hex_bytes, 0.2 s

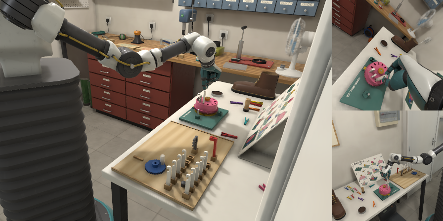R 204 374 1021, 0 100 0, 55 0 83, 2, tips 15 34 124, 16 57 125, 7 45 63, -10 42 56, -22 42 51. Base. Camera 535, 2 45 90, 100 -5 0

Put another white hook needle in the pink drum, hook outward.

7F67FC84B800800800FE6800800800800800800800800800800800800800800800800800800
